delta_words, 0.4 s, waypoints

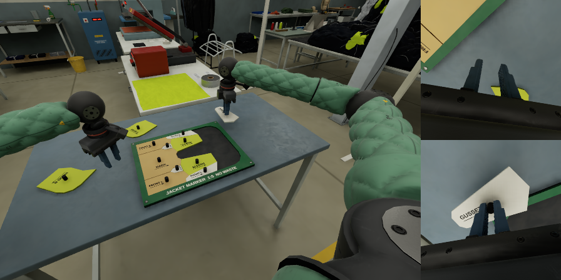R 78 462 782, 0 100 1, 23 1 -97, 12. L -338 460 447, 0 100 0, -44 0 -90, 30. Base. Camera 528, 0 64 77, 100 0 0

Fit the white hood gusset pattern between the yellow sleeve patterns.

R left 56 near 88 tipnear 1 ccw 36 close 12 L left 118 near 19 tipaway 0 B500500500
